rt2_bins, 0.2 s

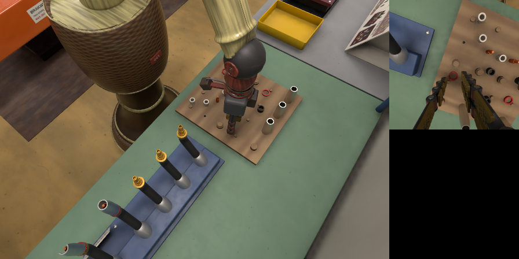R 588 -99 50, 0 0 -100, -34 94 0, 35. Camera 719 -423 711, -29 33 -90, 82 58 -5

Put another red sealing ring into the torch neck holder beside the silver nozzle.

0 128 128 118 128 128 128 188
